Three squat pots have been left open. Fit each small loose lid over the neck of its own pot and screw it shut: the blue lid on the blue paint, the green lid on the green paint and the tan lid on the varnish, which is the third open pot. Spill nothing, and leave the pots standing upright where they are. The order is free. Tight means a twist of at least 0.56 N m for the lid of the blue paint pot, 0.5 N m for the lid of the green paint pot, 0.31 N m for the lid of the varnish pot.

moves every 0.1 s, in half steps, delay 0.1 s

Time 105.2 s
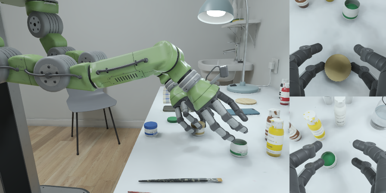C515 R555551373566568469455503411051t518466646i518534646m482534647r482466646e436514398 L542564409547572449426500433054t518535646i518465646m482469645r482531645e443515474

hold
hold
Lm500499500
hold
L497496500
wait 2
L497498502
hold
L495484504t500498500i500503500m500503500r500497500
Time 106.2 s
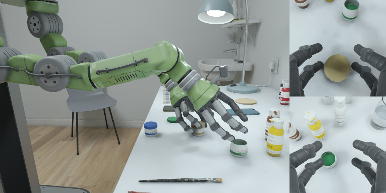C515 R555551373566568469455503411051t518466646i518534646m482534647r482466646e436514398 L542564409547572449426500433054t518535646i518465646m482465647r482534646e443515474

L490460510t500493499i500510498m500511498r500490498
R497496510498498501500t500496500i500504500m500504500r500496500 L482436519496502498500t500498500i500504500m500504500r500496500
R499496526497496500500 L475422529492506493500t500501500i500498500m500498500r500502500
R502496536496496501500r500497500 L474430535486510488500r500506501
R502498536 L475456539479516483500
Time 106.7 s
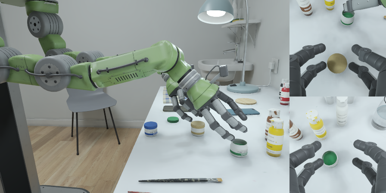C515 R555551375567568470457502410056t518464646i518536646m482536647r482464646e436514399 L539552412547569446425500434046t518532646i518470646m482470646r482530646e439515478

R502498526498498501500 L478482540475520481500
R500500513498498501500 L481494537474520482500
L481496535471520482500
L480500533471520482500
L480500533472520483500
